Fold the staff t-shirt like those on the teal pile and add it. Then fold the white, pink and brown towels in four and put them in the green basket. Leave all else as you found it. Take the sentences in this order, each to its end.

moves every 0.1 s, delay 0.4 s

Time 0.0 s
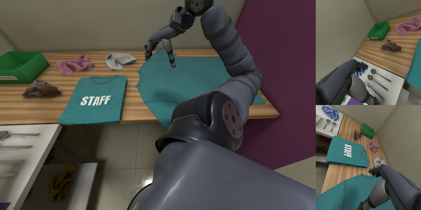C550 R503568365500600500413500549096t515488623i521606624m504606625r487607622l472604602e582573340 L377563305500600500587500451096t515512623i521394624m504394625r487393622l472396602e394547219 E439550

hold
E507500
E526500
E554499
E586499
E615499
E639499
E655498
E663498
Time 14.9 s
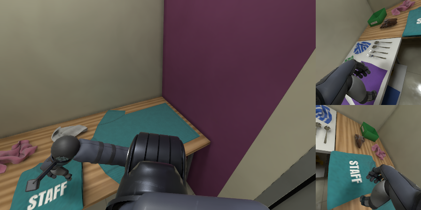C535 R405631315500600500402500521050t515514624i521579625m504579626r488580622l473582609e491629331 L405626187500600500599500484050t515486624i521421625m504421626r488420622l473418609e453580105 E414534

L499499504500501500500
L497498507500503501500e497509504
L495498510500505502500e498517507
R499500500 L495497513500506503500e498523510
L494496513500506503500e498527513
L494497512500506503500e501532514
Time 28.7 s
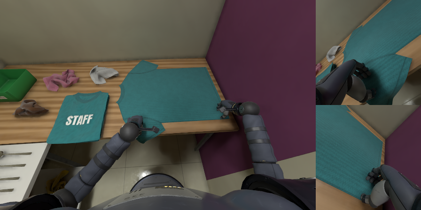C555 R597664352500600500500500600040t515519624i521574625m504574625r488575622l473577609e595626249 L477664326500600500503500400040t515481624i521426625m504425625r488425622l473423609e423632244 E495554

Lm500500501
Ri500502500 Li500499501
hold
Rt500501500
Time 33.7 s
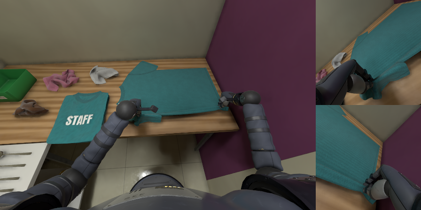C555 R597656360500600500500500600000t515537625i521551626m503552626r488547622l473549609e596624258 L476646340500600500503500400000t514461625i521450625m504450625r488453622l473451609e427629260 E495554

R500492506497500500500 L499490513
R500493507497500500500 L499489516498500500500e502493519
R500492509497500500500 L499488517e497489524
R499491510496500500500 L498486519498500500500e493485528
R499490511495500500500 L497484523498499500500e497484528
R499491512495500500500 L497484526498500500500e498482530
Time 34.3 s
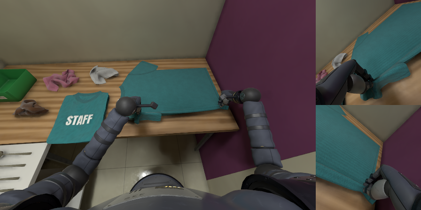C555 R597653362500600497500503600000t515537625i521551626m503552626r488547622l473549609e597622263 L476643344500600499503499400000t514461625i521450625m504450625r488453622l473451609e428627266 E495554

R500494514495500500500 L498488528498500500500e496480530
R499497515495500500500 L497494530498500500500e498480527
R499501516495500500500 L497503533497500500500e498480524
R499506517494500500500 L497513534497500500500e501482521
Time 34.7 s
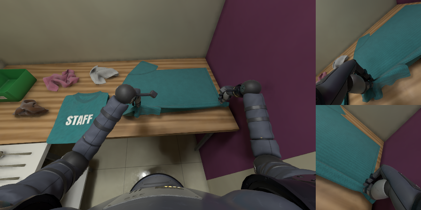C555 R596650366500600492500508600000t515537625i521551626m503552626r488547622l473549609e597620269 L475638352500600496504496400000t514461625i521450625m504450625r488453622l473451609e427623275 E495554

R499509517494500500500 L497519534498500500500e506486517
R499510516494500500500 L497521533498500499500
R499511515494500499500 L497522532497500499500
R499511515494500499500 L498522530497500500500
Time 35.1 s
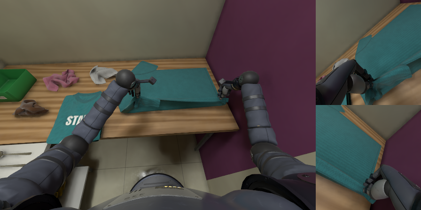C555 R596649373500599483500517599000t515537625i521551626m503552626r488547622l473549609e595615282 L474635366500600491503491400000t514460625i521450625m504450625r488453622l473451609e426612289 E495554

R499512513494500500500 L498523526498500500500
R500511511494500500500 L498523521498500500500
R500511508495500500500 L499522516498500500500
R500510507495500500500 L499520513498500500500
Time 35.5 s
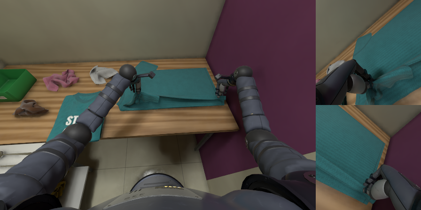C555 R596653379500596473500527596000t515537625i521551626m503552625r488547622l473549609e591610292 L472644380501599486503486401000t514460625i521450625m504450625r488453622l473451609e432606296 E495554

R500509505495500500500 L499518510
R499508504496500500500 L499516508499500500500
R499508503496500500500 L500515506498500500500
R500506502497500499500 L500512504
